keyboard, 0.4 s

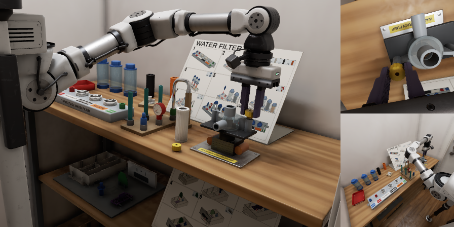R 217 236 784, 0 100 0, -74 0 67, 25. Base. Camera 365, 1 31 95, 100 -5 0

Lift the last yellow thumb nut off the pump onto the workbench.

> r1 q47 x11
